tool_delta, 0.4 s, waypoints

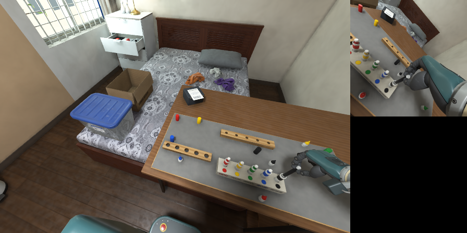R 441 481 172, 2 100 9, 4 -9 100, 4, tips 16 38 124, 24 55 125, 6 58 125, -10 43 56, -22 42 50. Base. Camera 1447, 0 75 66, 100 0 0

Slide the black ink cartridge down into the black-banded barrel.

R501497517500500500496t501517494i498493497m499491496r500500500l501500501
